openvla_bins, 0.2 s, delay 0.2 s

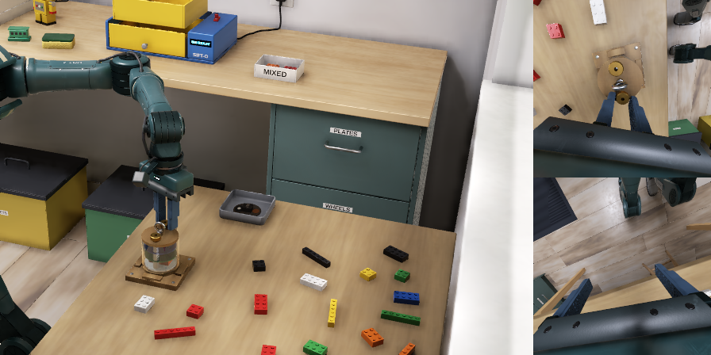R -553 162 1318, -5 89 46, 43 -40 81, 110. L -204 87 1624, -5 88 47, -75 -34 56, 25. Base. Camera 946, 5 -89 -46

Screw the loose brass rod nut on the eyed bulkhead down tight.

128 128 128 128 128 128 255 126 128 128 132 47 85 57 128 128 128
